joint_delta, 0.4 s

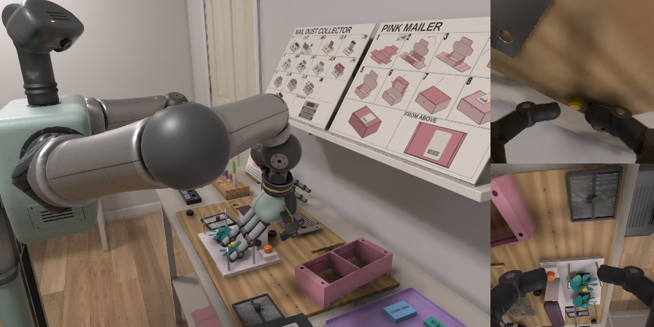R joints 126 61 -121 118 -71 23 -32, 465 -268 175, 1 25 -97, -100 1 0, 46, tips 0 -32 129, 23 100 132, 0 31 131, -23 100 131. L joints 91 21 -116 59 -55 -15 77, 775 264 19, 46 22 -86, -58 81 -10, 22, tips 0 21 129, 23 -102 129, 0 -19 131, -23 -103 129. Torso joints 662. Base. Camera 145 -936 614, 35 88 -32, 92 -39 -4

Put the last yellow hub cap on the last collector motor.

R496500498499503497499501t500500500i500504496m500500500r500503497 L488499508489504494490499t500499500i500500500m500500500r500501501 T503 B500500500
